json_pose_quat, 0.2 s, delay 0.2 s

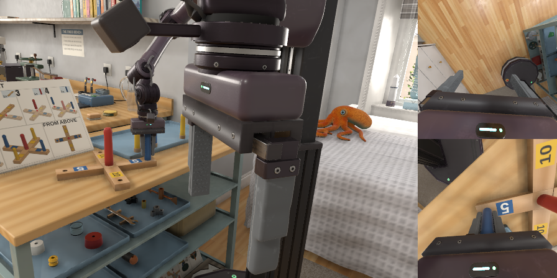R 258 -298 50, 0 0 -100, 100 -2 0, 23. L 373 521 284, 0 1 -100, 0 -100 -1, 110. Base. Camera 487 731 419, -39 -87 -29, -92 39 6
{"right": {"position": [0.258, -0.298, 0.050], "rotation": [0.000, 0.715, 0.699, -0.001], "gripper": 0.023}, "left": {"position": [0.373, 0.521, 0.284], "rotation": [0.003, -1.000, 0.001, -0.001], "gripper": 0.110}, "base": [0.000, 0.000, 0.000]}

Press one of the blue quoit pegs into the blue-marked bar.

{"right": {"position": [0.257, -0.298, 0.045], "rotation": [-0.001, 0.716, 0.698, 0.000], "gripper": 0.000}, "left": {"position": [0.375, 0.520, 0.284], "rotation": [0.004, -1.000, 0.001, 0.000]}}
